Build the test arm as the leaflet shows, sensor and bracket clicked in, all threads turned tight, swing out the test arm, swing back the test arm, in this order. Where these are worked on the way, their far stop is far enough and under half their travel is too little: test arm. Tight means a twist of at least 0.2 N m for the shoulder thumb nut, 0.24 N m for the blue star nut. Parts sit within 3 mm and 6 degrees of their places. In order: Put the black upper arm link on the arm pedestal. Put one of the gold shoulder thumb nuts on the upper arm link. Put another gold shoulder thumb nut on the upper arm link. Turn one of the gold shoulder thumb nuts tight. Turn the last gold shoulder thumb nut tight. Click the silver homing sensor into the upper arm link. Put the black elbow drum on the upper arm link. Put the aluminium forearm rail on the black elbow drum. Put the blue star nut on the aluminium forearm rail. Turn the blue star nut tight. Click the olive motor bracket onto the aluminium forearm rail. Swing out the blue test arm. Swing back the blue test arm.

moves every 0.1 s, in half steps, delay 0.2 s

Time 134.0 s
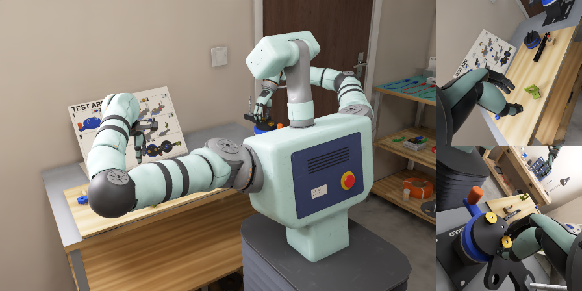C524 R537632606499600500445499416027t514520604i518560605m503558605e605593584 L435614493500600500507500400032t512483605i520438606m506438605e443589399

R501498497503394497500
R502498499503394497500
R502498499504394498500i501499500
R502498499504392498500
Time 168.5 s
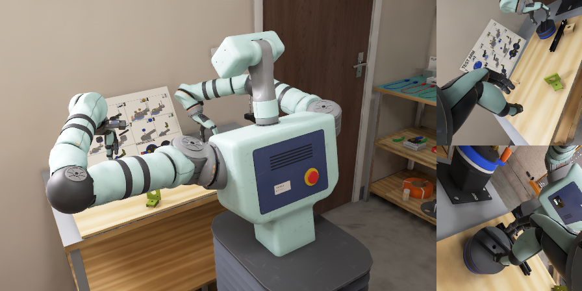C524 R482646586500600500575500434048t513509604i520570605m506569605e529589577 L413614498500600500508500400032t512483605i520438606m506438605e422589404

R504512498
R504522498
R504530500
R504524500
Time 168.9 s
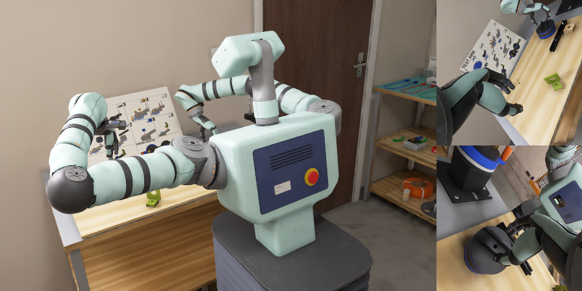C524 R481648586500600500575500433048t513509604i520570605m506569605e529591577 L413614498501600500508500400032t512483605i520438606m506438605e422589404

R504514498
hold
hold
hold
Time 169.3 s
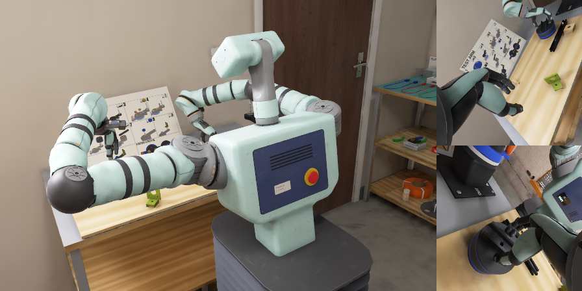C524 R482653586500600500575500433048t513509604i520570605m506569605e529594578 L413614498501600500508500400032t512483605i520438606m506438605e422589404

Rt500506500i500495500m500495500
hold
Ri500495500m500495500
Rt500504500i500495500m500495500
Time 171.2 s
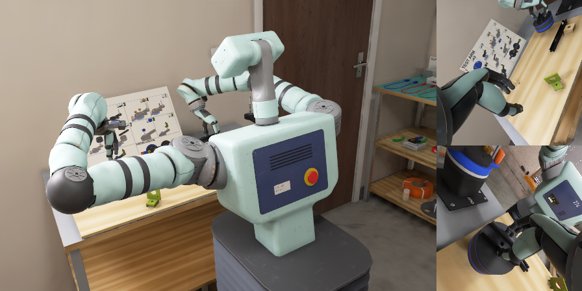C524 R485637590500600500562500422028t513519604i520560605m506560605e537583580 L413614498501600500508500400032t512483605i520438606m506438605e422589404

R569406561498584501500
R569406561498584501500
R569406559500584500500
R568406557499584498500t501525491
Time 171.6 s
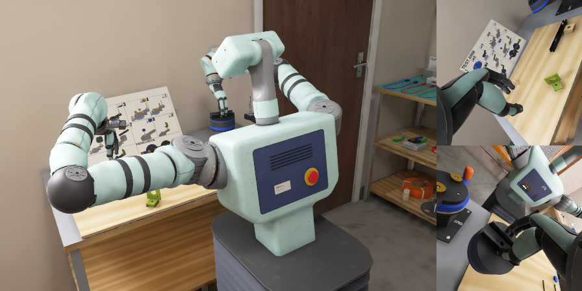C524 R501614605499600500499500400028t513519604i520560605m506560605e556577586 L413614498501600500508500400032t512483605i520438606m506438605e422589404

R569406559499586498500
R567410560500584500500
R565418556500580500500
R557440547500568500500
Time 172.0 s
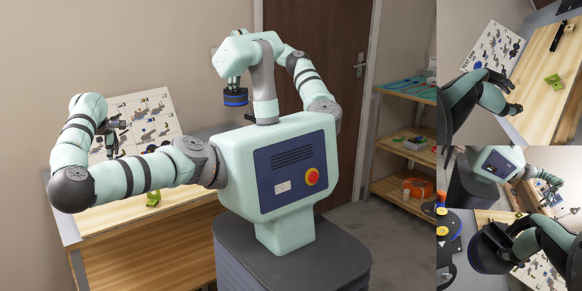C524 R514597617500600500445500417028t512519604i520560605m506560605e572572586 L413614498501600500508500400032t512483605i520438606m506438605e422589404

R542474534500550500500
R525508521500532500500
R511536510502516499500e533532509
R504542500
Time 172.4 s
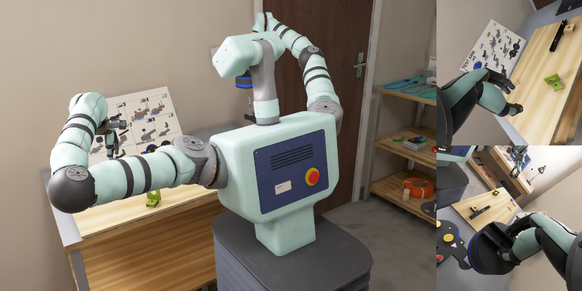C524 R524588627500600499414499450028t512519604i520559605m506560605e581572585 L413614498500600500508500400032t512483605i520438606m506438605e422589404

R503530497
R502512495
R502500495
hold
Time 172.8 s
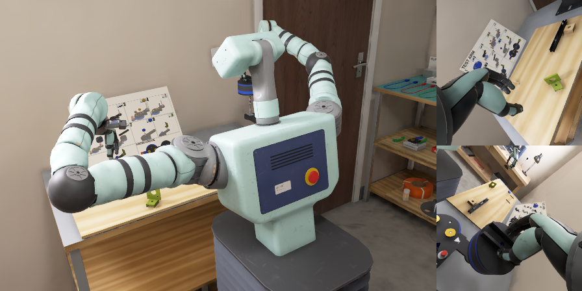C524 R525596628500600500411500454028t512519604i520559605m506560605e586577587 L413614499500600500508500400032t512483605i520438606m506438605e422589404

R500496496
hold
hold
hold
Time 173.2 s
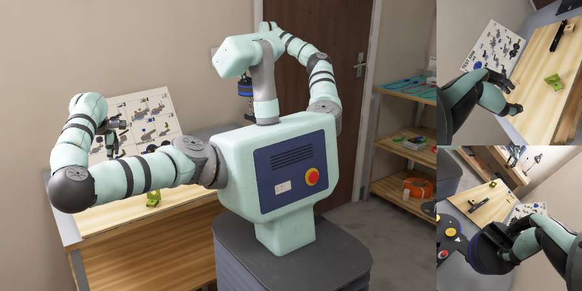C524 R525597628500600500412500453028t512519604i520559605m506560605e586577587 L413614498500600500508500400032t512483605i520438606m506438605e422589404

hold
R500494496
hold
hold
hold
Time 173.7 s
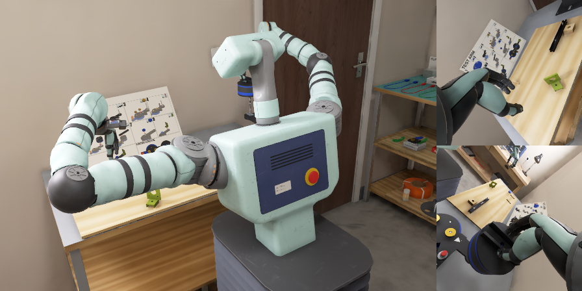C524 R525597628500600500412500453028t512519604i520559605m506560605e585577587 L413614498500600500508500400032t512483605i520438606m506438605e422589404

R503498497501502502500
R504502494
R504504494
R503504497
Rt503526492i499487497
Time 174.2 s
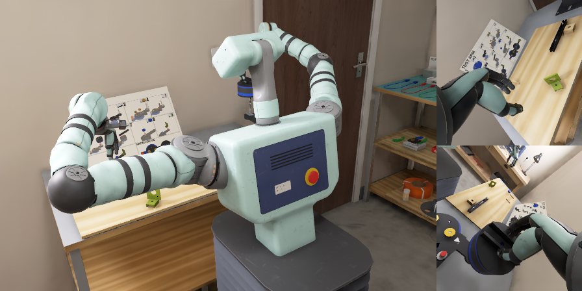C524 R525598627500600500411500454028t512519604i520559605m506560605e587578587 L413614498500600500508500400032t512483605i520438606m506438605e422589404

hold
hold
hold
R503496497498500501500
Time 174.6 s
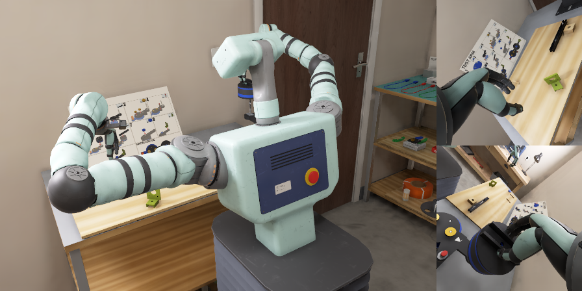C524 R525599627499600500411500454029t512519604i520559605m506560605e587578587 L413614498500600500508500400032t512483605i520438606m506438605e422589404

R503500497497500499500
R501504497
R501506497
R503508497
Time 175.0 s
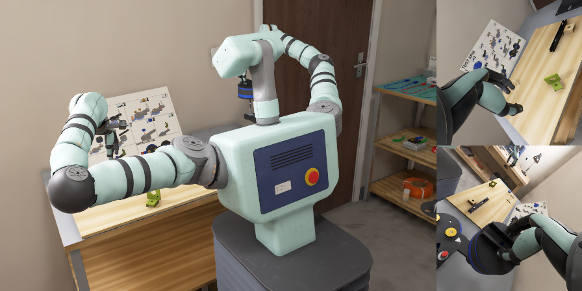C524 R525599627500600499411500454029t512519604i520559605m506560605e587579587 L413614498500600500508500400032t512483605i520438606m506438605e422589404

R503508497
R501508497
R500506496
hold
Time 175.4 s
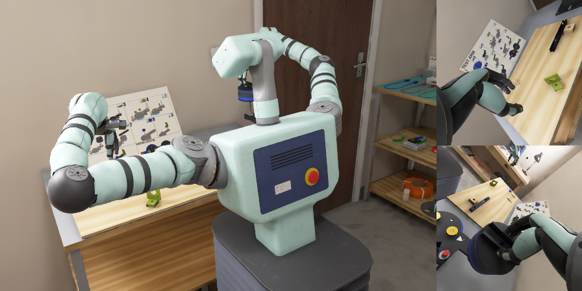C524 R525602627500600499411500454029t512519604i520559605m506560605e588580587 L413614498500600500508500400032t512483605i520438606m506438605e422589404

hold
hold
hold
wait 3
R503498497
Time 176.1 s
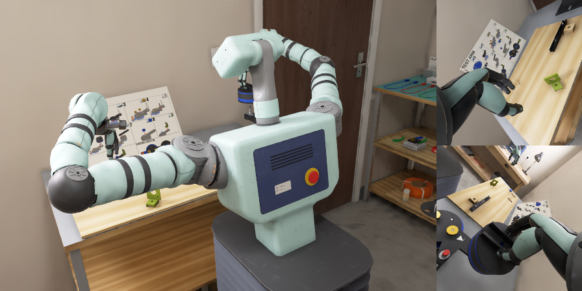C524 R525603627500600499411500454029t512519604i520559605m506560605e589580587 L413614498500600500508500400032t512483605i520438606m506438605e422589404

R503504497t504526491
R501516497
R501526497
R503530497498500501500
R503532497
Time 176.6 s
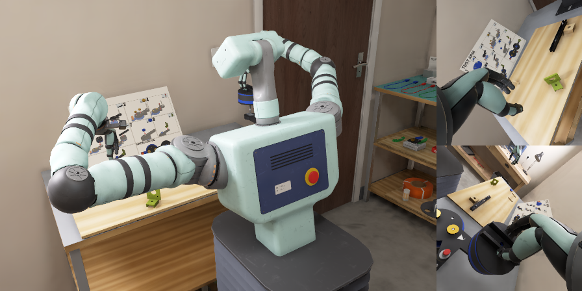C524 R525608627500600499411500454029t513519604i520560605m506560605e590583588 L413614498500600500508500400032t512483605i520438606m506438605e422589404

R503532497
R503532497
R500524496
R501516497
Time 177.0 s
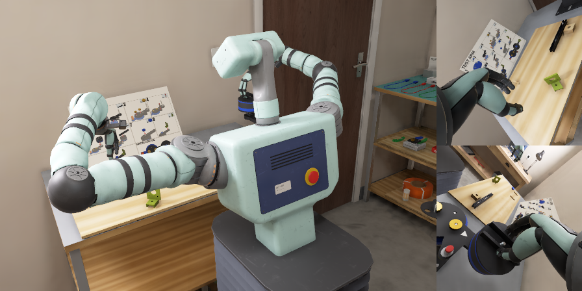C524 R525616627500600498411499454029t513519604i520560605m506560605e592587588 L413614498500600500508500400032t512483605i520438606m506438605e422589404

R503510497
R503506497
hold
hold
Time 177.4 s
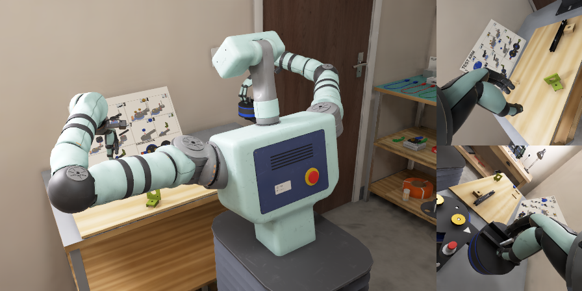C524 R525620627500600498411499454028t513519604i520560605m506560605e593588588 L413614498500600500508500400032t512483605i520438606m506438605e422589404

hold
R503498497t501514497i499493499m499493498
Rt501500500i500499500m500499500
Rt500499500i500501500m500501500
Rt500499500i500502500m501501500
Rt500499500i500502500m500502500
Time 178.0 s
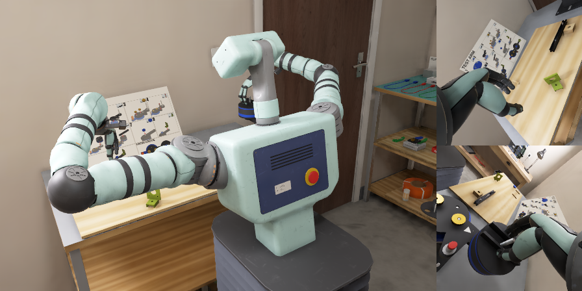C524 R525620627500600498411499454032t512517604i520561606m506561605e593588588 L413614498501600500508500400032t512483605i520438606m506438605e422589404

Rt501498500i500503500m500503500
Rt501492500i500507500m500509500
Rt500493500m500507500
Rm500503500
R501498497t500499500
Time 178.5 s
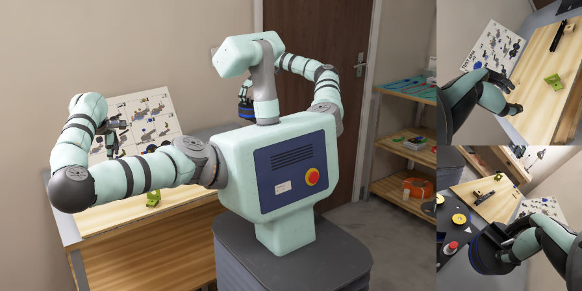C524 R525620627500600498411499454046t513510604i520568606m506569606e593588588 L413614498500600500508500400032t512483605i520438606m506438605e422589404

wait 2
R502496499
R502492499
R501482497
R501464497
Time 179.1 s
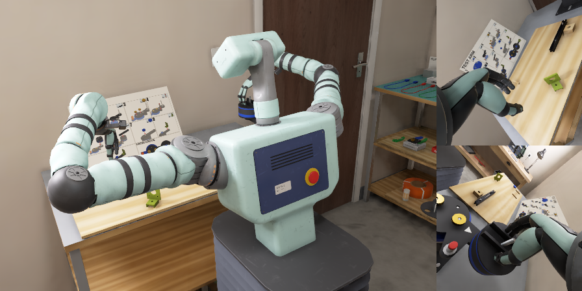C524 R525620627500600498411499454047t513510604i520569606m506569606e593588588 L413614498500600500508500400032t512483605i520438606m506438605e422589404

R501458497
R501464497
R501476497
R502488499
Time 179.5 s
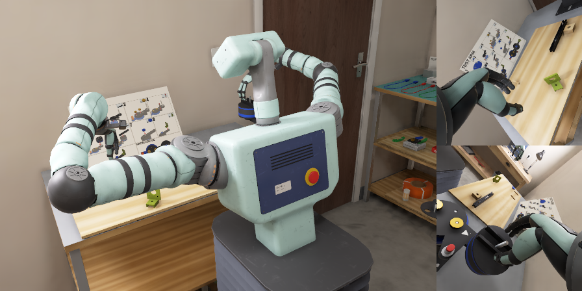C524 R525613627500600498411499454047t513510604i520569606m506569606e591585588 L413614498500600500508500400032t512483605i520438606m506438605e422589404

hold
hold
R503498497
hold
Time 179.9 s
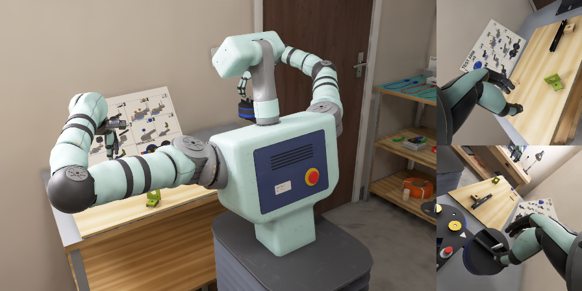C524 R525611627500600498411499454047t513510604i520569606m506569606e591584588 L413614498500600500508500400032t512483605i520438606m506438605e422589404

hold
R502492499t500505500i500495500m500495500
R501486497
R498478492500498500500t500501500i500500499m500499500
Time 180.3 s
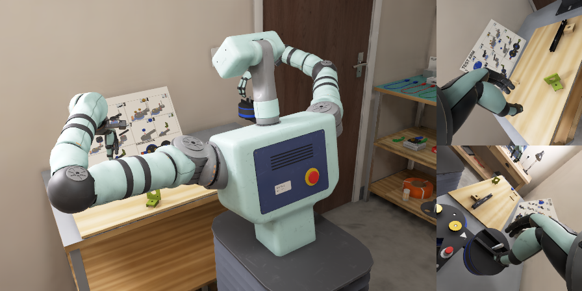C524 R525611627500600498411499454042t513512605i520567606m506566606e591584588 L413614498500600500508500400032t512483605i520438606m506438605e422589404

R494474487500492500500t500508499i500497499m500496499
R483484473502482499500t500501500i500498500m500499500
R470500454502472499500t500507499i500495500m500495499
R456526437500460500500t500498500i500499500m500501500
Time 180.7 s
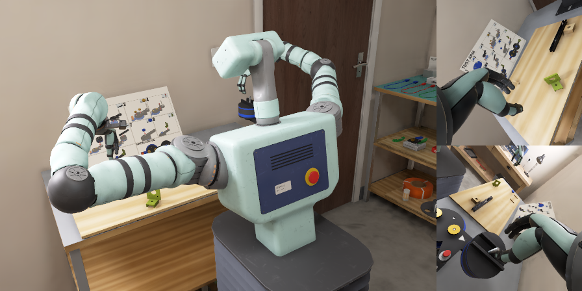C524 R522607623500600499416500446034t513516604i520564605m506563605e589582588 L413614498500600500508500400032t512483605i520438606m506438605e422589404

R448546425498450501500i500501500
R445556417498446501500
R444560416501446502500
R444560416501446502500
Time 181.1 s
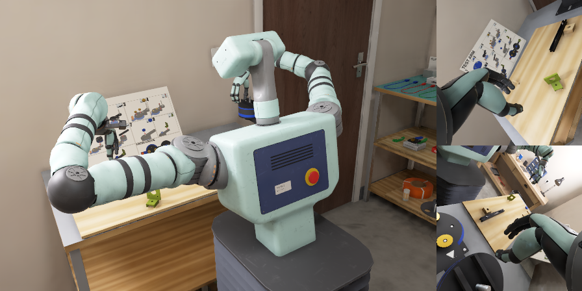C524 R512616609501600499438500422036t513515604i520563605m506563605e583586590 L413614498500600500508500400032t512483605i520438606m506438605e422589404

R442560416500444500500
R442560416500444500500
R444560416498446501500
R444560416498446501500
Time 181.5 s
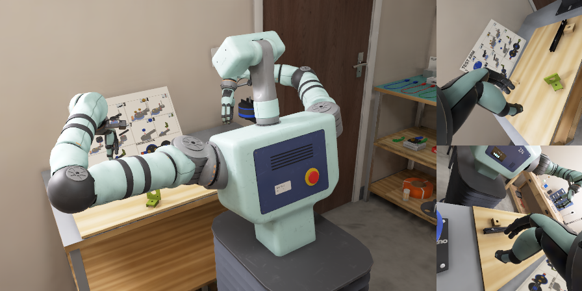C524 R498630591501600500476500403036t513515604i520564605m506564605e569591592 L413614498500600500508500400032t512483605i520438606m506438605e422589404

R444560416501446502500
R444560416501446502500
R445558417499446503500
R452550428499452503500
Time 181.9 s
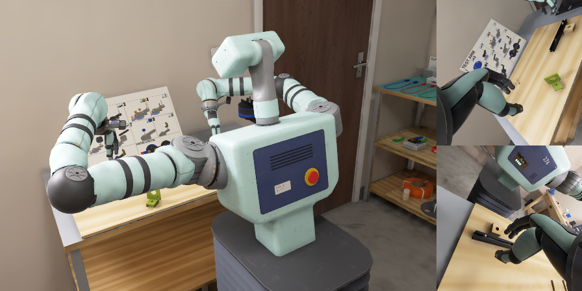C524 R483646570501600500523499403036t513515604i520564605m506564605e549597589 L413614498500600500508500400032t512483605i520438606m506438605e422589404

R462542440501460502500
R475528459501474502500
R487516475501484502500
R496506486
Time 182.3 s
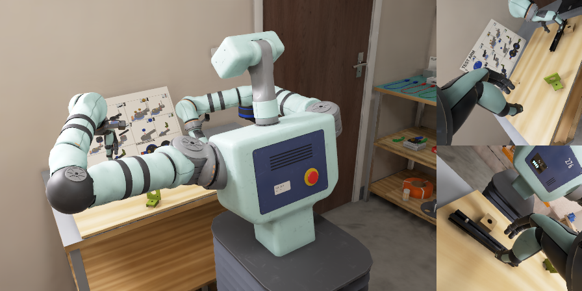C524 R476655560501600499546499411036t513515604i520564605m506564605e533600581 L413614498501600500508500400032t512483605i520438606m506438605e422589404

hold
hold
hold
hold
hold
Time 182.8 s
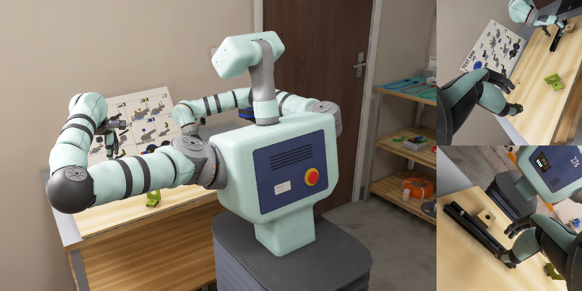C524 R475656558500600500549500413036t513515604i520564605m506564605e532601580 L413614498501600500508500400032t512483605i520438606m506438605e422589404

R503496503
hold
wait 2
R504504498
R504514498500498500500
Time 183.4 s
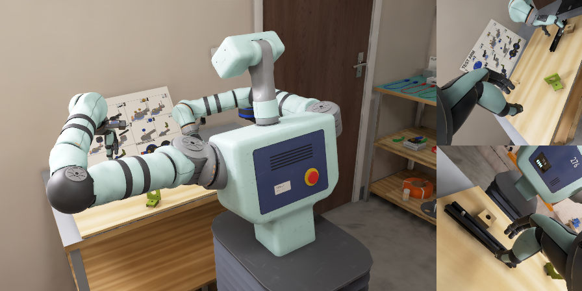C524 R475656558500600500549500413036t513515604i520564605m506564605e532600580 L413614498501600500508500400032t512483605i520438606m506438605e422589404

R504524498
R504530498
R504526498
R504516498
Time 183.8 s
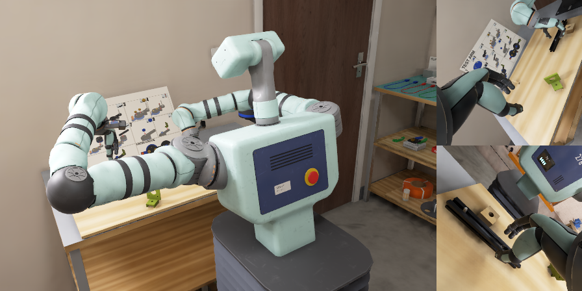C524 R475662558500600500550500413036t513515604i520564605m506564605e531603580 L413614498501600500508500400032t512483605i520438606m506438605e422589404

hold
hold
hold
Rt500505500i500495500m500495500
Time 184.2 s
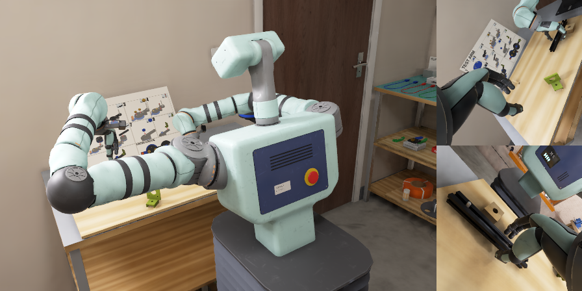C524 R475663558500600500550500413036t513515604i520564605m506564605e531605580 L413614498501600500508500400032t512483605i520438606m506438605e422589404

Rt500511500i500489500m500489500
Rt500509499i499496499m499496499
Rt499500500i500499500m500499500
Rt500502500i500497500m500497500
Ri500497501
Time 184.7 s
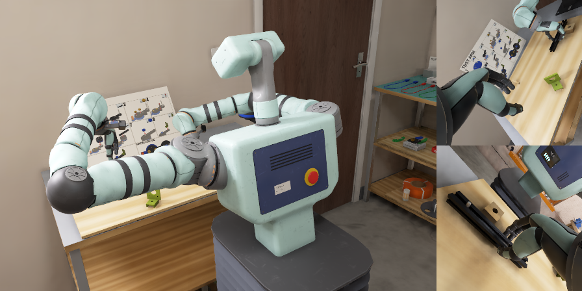C524 R475663558500600500550500413022t513523604i520557605m505557605e531605580 L413614498501600500508500400032t512483605i520438606m506438605e422589404

Ri500496500
Rt501509498i499496499m500496499
Rt502524491i498489496m499489495
Rt504534483i498483493m499484492
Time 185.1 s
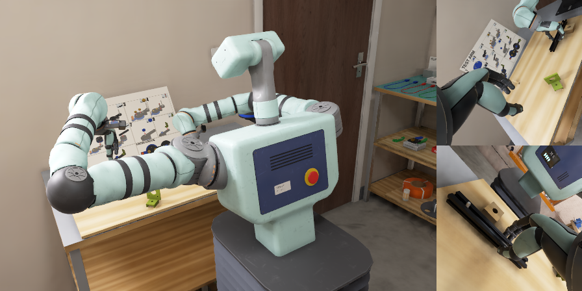C524 R475663558500600500550500413017t513524604i520554605m506554605e531605580 L413614498501600500508500400032t512483605i520438606m506438605e422589404

Rt503529486i498485494m499486493
Rt503528487i498484494m499485493
Rt503525489i498486495m499486494
Rt502521492i499488496m499489495
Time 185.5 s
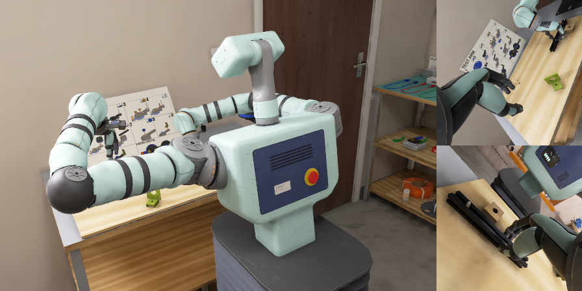C524 R475663558500600500550500413014t513527604i519553605m506554605e531605580 L413614498501600500508500400032t512483605i520438606m506438605e422589404

R504494498t502517494i499491497m499491496
R504488498t501513496i499493498m499493498
R504474498t501510497i499494498m499494498
R504456498t501508498i499495499m500495499
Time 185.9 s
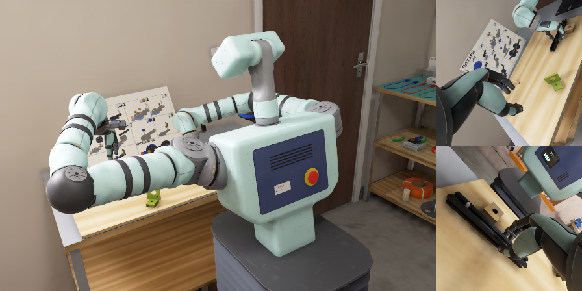C524 R475663558500600500550500413015t513526604i520553605m506554605e531604580 L413614498501600500508500400032t512483605i520438606m506438605e422589404

R504436498t501508498i499496499
R502418499t501510497i499495499m500495498
R506410504502496499500t501510497
R511408510500492500500t501509497m499496498
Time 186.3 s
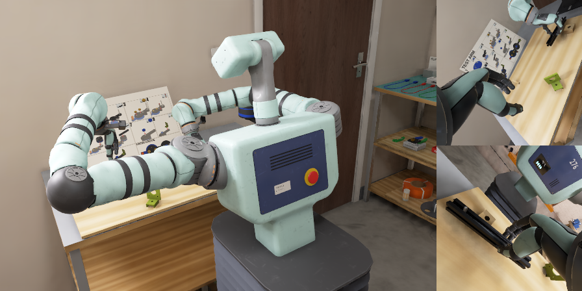C524 R475647558500600500550500414016t513525604i520553605m506553605e532597580 L413614498501600500508500400032t512483605i520438606m506438605e422589404

R522414525500484500500
R535424548500470500500t501511497m500495498
R549434570499456498500t501515496i499493498m500494498
R561442584501446497500t501517494i499492497m500492497
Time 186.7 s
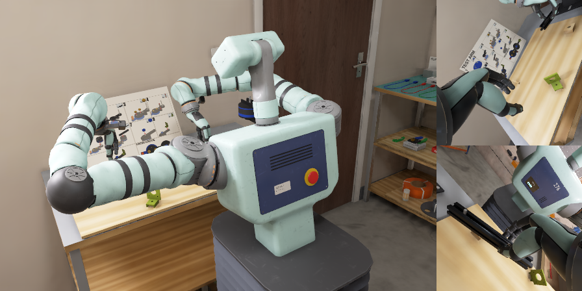C524 R479632564499600500561501421016t513525604i520553605m505553605e535582579 L413614498501600500508500400032t512483605i520438606m506438605e422589404

R565448594502442499500
R568448596502440499500t501515495m499493497
R568448596502440499500t501514496i499493498
R568448596504440498500
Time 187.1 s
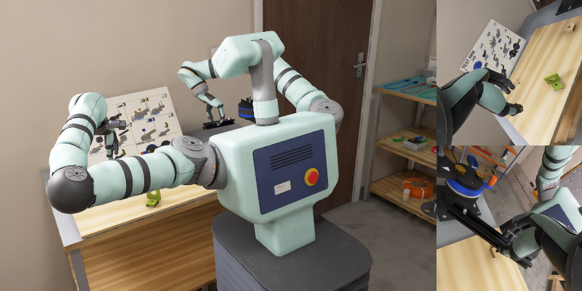C524 R492620584499600499588501453015t513526604i520553605m506553605e540566574 L413614498501600500508500400032t512483605i520438606m506438605e422589404

R569448598504438498500
R569448598503438497500m500494498
R569448598503438497500t501513496i499494498
R569448598502440499500m500495498
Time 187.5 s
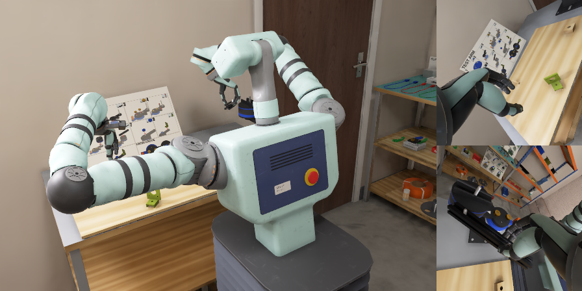C524 R507609605499600499600501497015t513525604i520553605m505553605e547555570 L413614498501600500508500400032t512483605i520438606m506438605e422589404

R566458591502444499500t501512496
R558474579504450498500t501511496i499495498
R543496560504462498500
R527518536503476501500t501514496i499493498m500494498
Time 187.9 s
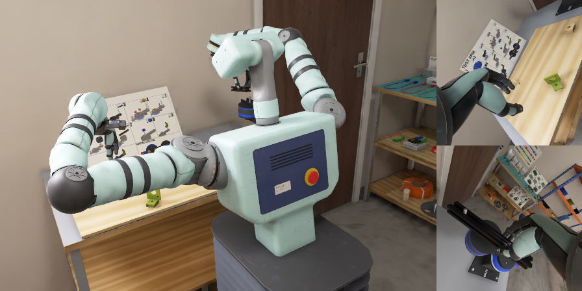C524 R520601625500600499593501537016t513525604i520553605m505553605e558551571 L413614498501600500508500400032t512483605i520438606m506438605e422589404

R515526518503488501500t502520493i499490497m500491496
R507522506502496499500t502524490i499488496m500489495
R504514500t502523491
Rm499489496
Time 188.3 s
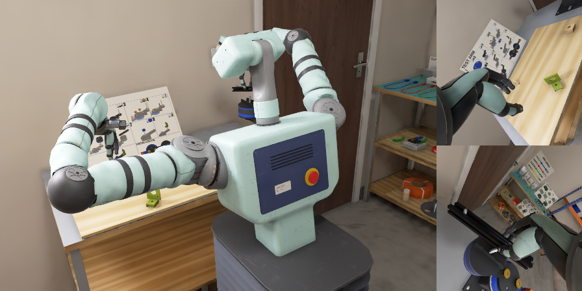C524 R524606630500600500588500548015t513526604i520553605m506553605e563553574 L413614498501600500508500400032t512483605i520438606m506438605e422589404

Rt502520492i498489496m499490496
Rt501518494i498491498m499491497
Rt501516495i499492498m499492497
R502498499503500501500t501513496i499493498m499493498
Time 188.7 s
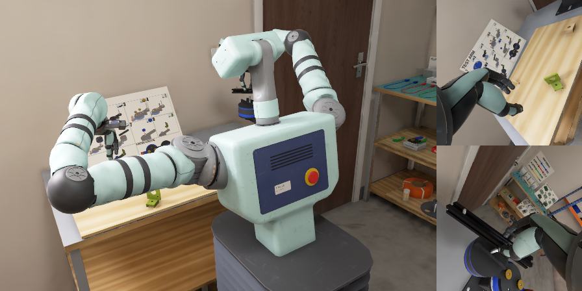C524 R524607630500600500588500548015t513526604i520553605m506553605e563554574 L413614498501600500508500400032t512483605i520438606m506438605e422589404

R502498499505500502500t501511497i500494498m499494498
R504498498511500504500t500509498i500496499m500496499
R505500496513502505500t500508498
R506500495514502507500t500508498i499497499m500497499
